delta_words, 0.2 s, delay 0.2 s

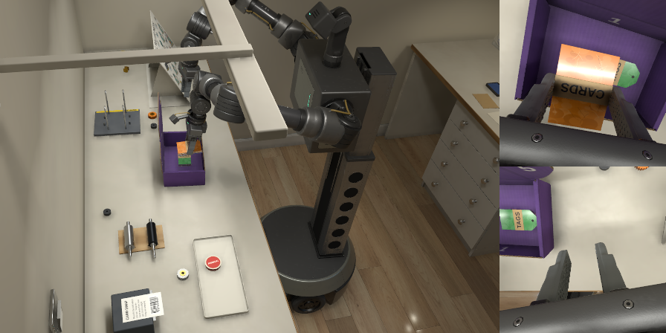R -179 1140 1619, -12 98 -12, -37 7 92, 31. L -141 1211 1372, -20 98 -3, -18 -1 98, 63. Base. Camera 1341, 5 69 72, 100 -7 0

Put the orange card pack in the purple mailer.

R right 0 L left 36 down 44 away 63 tipnear 1 cw 2 tipleft 4 close 3 B500500500
